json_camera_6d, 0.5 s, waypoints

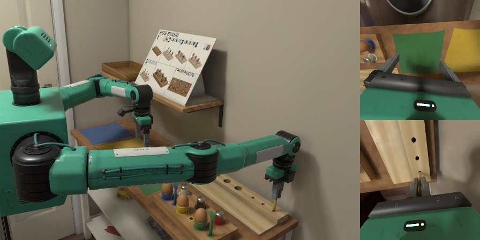R 349 271 1133, -4 93 36, 81 -18 56, 9. L -161 89 1336, -4 93 35, -39 -34 86, 110. Base. Camera 741, 3 -93 -35
{"right": {"position": [0.349, 0.271, 1.133], "rotation": [-0.591, -0.317, 0.742, 0.805, -0.181, 0.564], "gripper": 0.009}, "left": {"position": [-0.161, 0.089, 1.336], "rotation": [-0.920, 0.108, -0.378, -0.391, -0.338, 0.856], "gripper": 0.110}, "base": [0.000, 0.000, 0.000]}

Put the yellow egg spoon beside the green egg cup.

{"right": {"position": [0.258, 0.222, 1.098], "rotation": [-0.591, -0.318, 0.741, 0.805, -0.181, 0.565], "gripper": 0.006}, "left": {"position": [-0.161, 0.089, 1.336], "rotation": [-0.920, 0.109, -0.377, -0.391, -0.339, 0.856], "gripper": 0.110}, "base": [0.000, 0.000, 0.000]}
